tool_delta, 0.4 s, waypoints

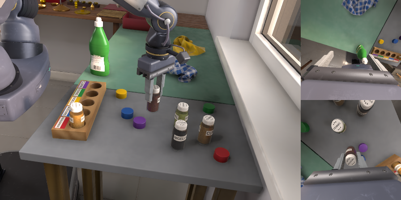R 42 370 649, 1 100 0, -65 0 -76, 37. L -99 148 1034, 0 100 0, 13 0 -99, 110. Base. Camera 1259, 4 52 86, 100 -8 0

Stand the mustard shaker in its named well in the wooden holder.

R449562489500499509497 L500500500500500500500 B500500500
